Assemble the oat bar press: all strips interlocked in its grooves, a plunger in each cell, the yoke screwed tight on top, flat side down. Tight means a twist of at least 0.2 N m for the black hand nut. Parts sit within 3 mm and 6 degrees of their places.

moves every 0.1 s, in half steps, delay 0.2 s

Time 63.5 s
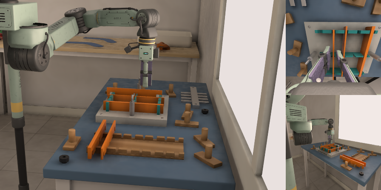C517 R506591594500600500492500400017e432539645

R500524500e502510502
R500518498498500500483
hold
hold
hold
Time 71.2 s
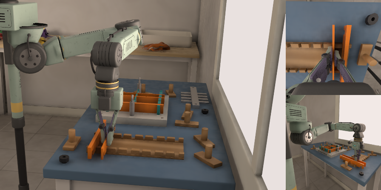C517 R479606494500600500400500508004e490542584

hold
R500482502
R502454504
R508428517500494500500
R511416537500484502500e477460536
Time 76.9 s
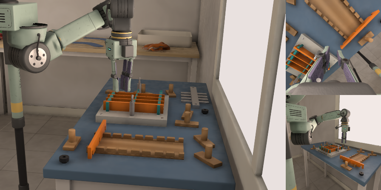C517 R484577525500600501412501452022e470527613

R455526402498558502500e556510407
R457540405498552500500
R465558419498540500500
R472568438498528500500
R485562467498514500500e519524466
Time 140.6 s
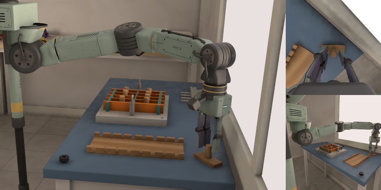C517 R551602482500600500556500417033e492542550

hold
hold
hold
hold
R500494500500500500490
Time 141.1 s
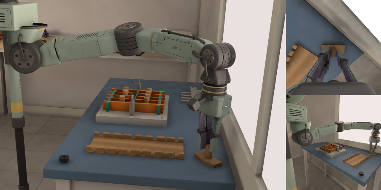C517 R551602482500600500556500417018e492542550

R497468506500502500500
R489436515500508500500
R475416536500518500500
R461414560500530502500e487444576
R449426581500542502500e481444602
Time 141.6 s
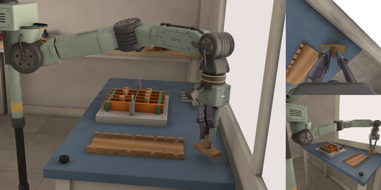C517 R549593484501600500552500415018e492539552

R440444592500552502500e476458615
R435458598500562502500e471470619
R435470598500566504500e472498615
R435478600502570504500e474520611
R439486598502570502500
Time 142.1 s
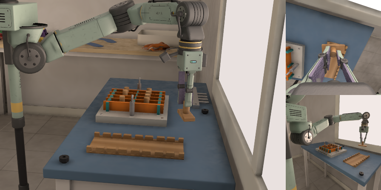C517 R533576510501600499503499400018e484526586

R440490594500572502500
R440492592500572502500e452508593
R440496592502572502500e446506587
R438498592502570502500e445518583
R440500592502570502500e445532581
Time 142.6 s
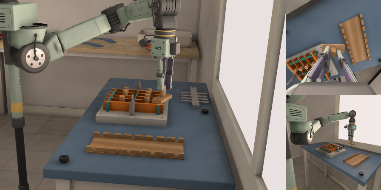C517 R518573532501600499447500416018e476530608

R440500596500570502500e433526580
R437502600500570502500e411506580
R431502603502570502500e397500578
R431506603502566502500e386498571
R435514600500560504500e377494561
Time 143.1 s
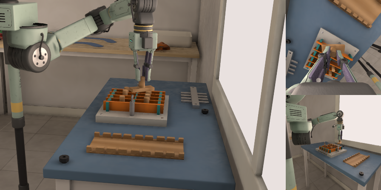C517 R501573558501600500406501465018e457535631

R445530583500546502500e396512548
R457546562500532502500e419520535
R477552534500516502500e449506517
R495544511e478498506
R500526502
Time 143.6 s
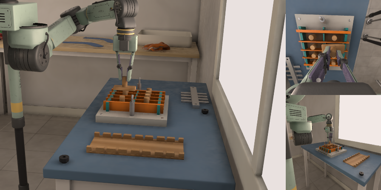C517 R486581580500600499400500507018e428537646

R500510500
hold
hold
R500504500
R500508502
R500516502
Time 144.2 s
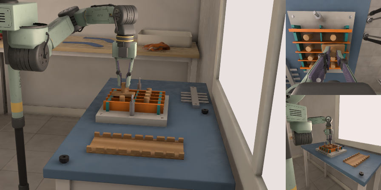C517 R486586580500600500400500508018e426537646

R500524500
R500532500
R500536500
R500528500e500510502
R500518500e500504500
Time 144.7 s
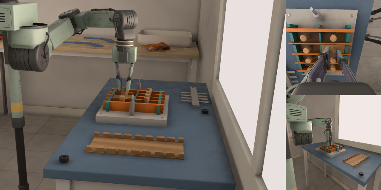C517 R486591580500600500400500508018e426540647

R500510500
hold
hold
R500500500500500500514
hold
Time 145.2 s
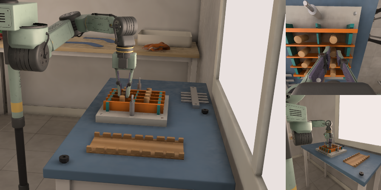C517 R486596580500600500400500508018e426542648

hold
hold
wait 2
R500498500
R500478500
R504458502500500500509
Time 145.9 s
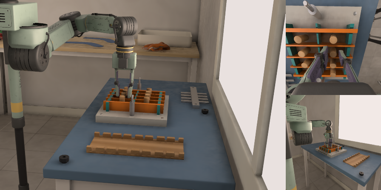C517 R486596580500600500400500508032e426542648

R522458516e503480494
R545468532e509484493
R571482548e523496492
R586492559e533506491
R594498564e541508488
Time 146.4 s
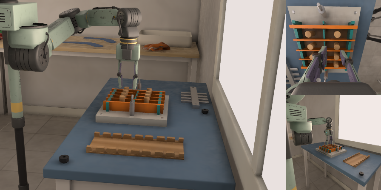C517 R491588584500600500400500508041e427538647

R594500564e539506488
R596500566e547506484
R594502564e549506482
R594502564e552506477
R594502564e556506473
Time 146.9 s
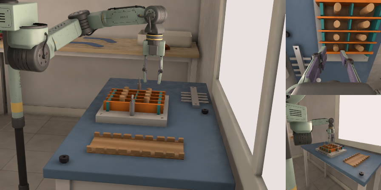C517 R518586603499600499400499508041e440540642

R594506566e559508469
R598510565e569508460
R596518564e572510453
R592526562
R581542557
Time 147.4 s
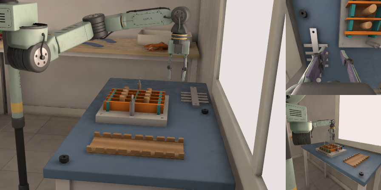C517 R541588618499600499400499508041e454542635

R566556544
R543552526
R519542512
R507524505
R502510502
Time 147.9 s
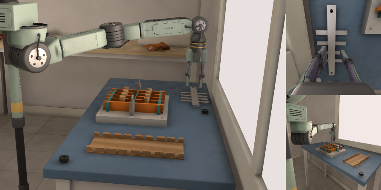C517 R560599631499600499400499508041e471549621

hold
hold
R502510500
R504522500
R504530500
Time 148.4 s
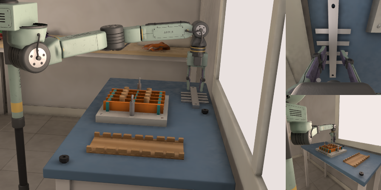C517 R561602632500600500400500508041e471551622

R502532500
R500524500
R498514500502500500478e496498504
hold
hold
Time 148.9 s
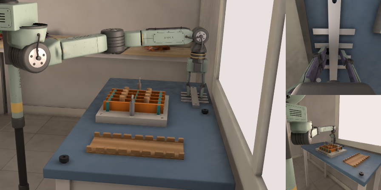C517 R561609632500600500400500508041e472554622

hold
hold
hold
hold
hold
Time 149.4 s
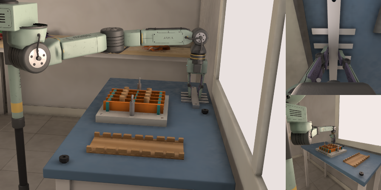C517 R561609632500600500400500508028e471553622

R500496500
R498474498
R493446495
R481422486
R466410475
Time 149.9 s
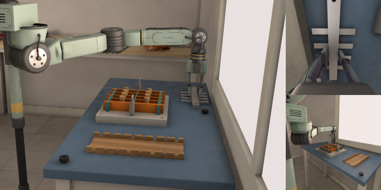C517 R561608632500600500400500508028e471553622

R451418464e455456534
R440432457e447458537
R431446450e441470539
R425456445e443476537
R425466443e447478531
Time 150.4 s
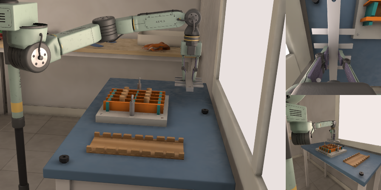C517 R551588624501600501400501508028e462542629

R423472443e446486529
R418478441e448488527
R418482441e452488522
R418488437e456490520
R418490437e457492518
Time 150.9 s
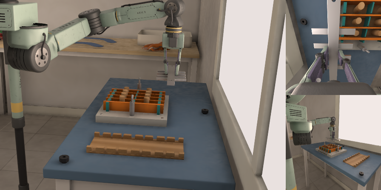C517 R530579609501600501400501508028e447537638

R418492439e461494516
R418496441e465492511
R425504443e469494511
R433510448e475500510
R455516466e485504507
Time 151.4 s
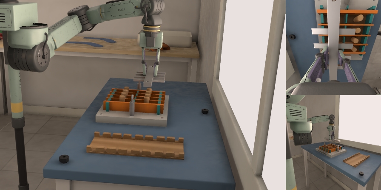C517 R509578593501600501400501508028e435535643

R476520482e494508505
R491514491e496506504
R498504496498500500500e498504502
Re498500500
hold
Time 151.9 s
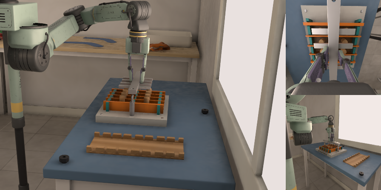C517 R498582584500600501400500508028e432536644

hold
R500498500
R500500502
R500504502500502500500
R500506500
R500508500
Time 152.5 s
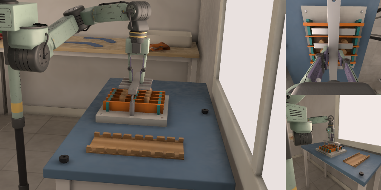C517 R498583584500600500400500508028e432536644

R500510500
R500510500
R498508500
R498508500
R500508500
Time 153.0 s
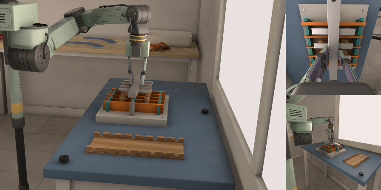C517 R498586585500600500400500509028e432538645

R500508500
R500508500
R500508500
R500508498e500498500
R500506498
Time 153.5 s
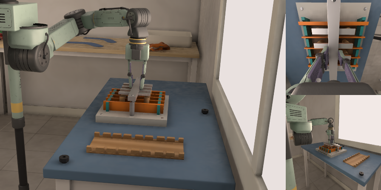C517 R498589585500600500400500509028e432539645

hold
hold
hold
R500502502500500500512
hold
hold
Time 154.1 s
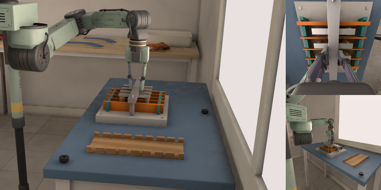C517 R498590584500600500400500509028e432539645

hold
R500498500
R502482500500498500500
R508462499500496500500
R534460499500482500500e523472484
